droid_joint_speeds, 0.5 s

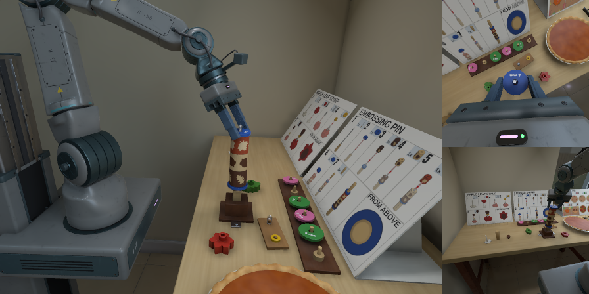R joints 26 -20 35 132 -9 39 -139, 417 33 233, 48 -22 -85, -43 -90 0, 52. Torso joints 436. Camera 375 -569 409, 0 94 -34, 100 1 3

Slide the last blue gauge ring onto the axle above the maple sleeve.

[0.01, 0.01, 0.01, 0.00, -0.02, 0.00, 0.01, 0.42, 0.000]
